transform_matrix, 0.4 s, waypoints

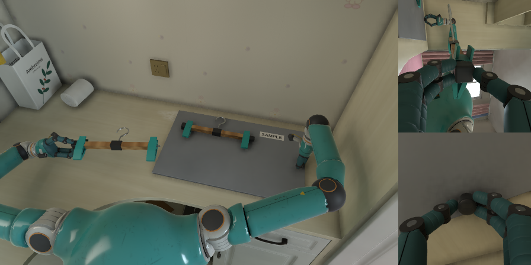R 486 -583 32, 0 0 -100, 86 -51 0, 20, tips 0 -17 146, 12 19 147, -12 20 147. L 414 310 178, 0 -97 24, 0 24 97, 21, tips 0 19 145, 12 -19 146, -12 -19 146. Base. Camera -222 -209 987, 67 5 -74, 6 -100 -1
right matrix: 0.514 0.858 0.002 0.486 0.858 -0.514 -0.002 -0.583 -0.001 0.003 -1.000 0.032; gripper: 0.020; thumb: 0.000 -0.017 0.146; index: 0.012 0.019 0.147; middle: -0.012 0.020 0.147
left matrix: 1.000 -0.002 0.002 0.414 0.003 0.238 -0.971 0.310 0.002 0.971 0.238 0.178; gripper: 0.021; thumb: 0.000 0.019 0.145; index: 0.012 -0.019 0.146; middle: -0.012 -0.019 0.146
base: 0.000 0.000 0.000

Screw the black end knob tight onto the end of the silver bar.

right matrix: 0.514 0.858 0.002 0.486 0.858 -0.514 -0.002 -0.583 0.000 0.003 -1.000 0.037; gripper: 0.001; thumb: 0.000 -0.001 0.139; index: 0.012 0.008 0.143; middle: -0.012 0.008 0.143
left matrix: 1.000 -0.002 0.002 0.413 0.003 0.249 -0.968 0.310 0.002 0.968 0.249 0.179; gripper: 0.005; thumb: 0.000 -0.008 0.131; index: 0.012 0.000 0.140; middle: -0.012 -0.002 0.141
